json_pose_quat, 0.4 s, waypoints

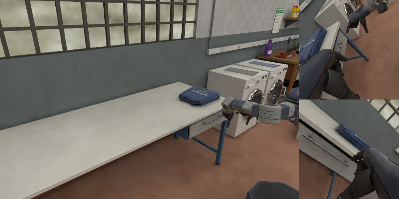R 467 -10 802, 50 0 -86, 86 0 50, 72, tips 15 -13 123, 15 106 124, 6 44 74, -10 40 66, -22 39 60. L 418 279 893, 3 -8 -100, -42 90 -8, 72, tips 15 12 123, 15 -106 124, 6 -43 74, -10 -41 65, -22 -40 59. Base. Camera -224 1506 1611, 72 -57 -40, -62 -78 0
{"right": {"position": [0.467, -0.010, 0.802], "rotation": [0.185, 0.681, 0.684, 0.183], "gripper": 0.072, "thumb": [0.015, -0.013, 0.123], "index": [0.015, 0.106, 0.124], "middle": [0.006, 0.044, 0.074], "ring": [-0.010, 0.040, 0.066], "little": [-0.022, 0.039, 0.060]}, "left": {"position": [0.418, 0.279, 0.893], "rotation": [0.008, -0.216, 0.976, -0.041], "gripper": 0.072, "thumb": [0.015, 0.012, 0.123], "index": [0.015, -0.106, 0.124], "middle": [0.006, -0.043, 0.074], "ring": [-0.010, -0.041, 0.065], "little": [-0.022, -0.040, 0.059]}, "base": [0.000, 0.000, 0.000]}

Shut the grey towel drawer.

{"done": true}
